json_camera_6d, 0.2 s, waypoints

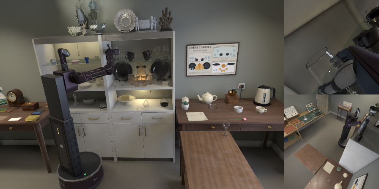R -311 -511 2292, -25 -19 95, 97 -12 23, 57, tips 12 5 106, 16 77 107, 3 72 106, -11 73 102, -23 75 92. Base. Camera 1790, -6 -94 -35
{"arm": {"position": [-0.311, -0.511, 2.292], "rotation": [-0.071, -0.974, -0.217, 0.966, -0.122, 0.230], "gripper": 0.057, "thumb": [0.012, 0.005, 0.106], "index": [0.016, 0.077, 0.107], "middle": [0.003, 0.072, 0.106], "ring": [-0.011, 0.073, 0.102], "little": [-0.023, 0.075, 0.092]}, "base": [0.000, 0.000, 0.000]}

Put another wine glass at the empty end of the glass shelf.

{"arm": {"position": [-0.284, -0.533, 2.347], "rotation": [-0.067, -0.970, -0.233, 0.977, -0.111, 0.184], "gripper": 0.042, "thumb": [0.013, 0.030, 0.104], "index": [0.016, 0.065, 0.108], "middle": [0.003, 0.057, 0.103], "ring": [-0.011, 0.073, 0.102], "little": [-0.023, 0.075, 0.092]}, "base": [0.000, 0.000, 0.000]}
